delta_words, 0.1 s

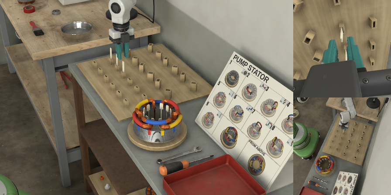R -111 887 1682, 0 100 -1, -90 0 -44, 21. Base. Camera 1007, -1 55 84, 100 1 0

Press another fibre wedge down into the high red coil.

R away 1 tipaway 0 B500500500
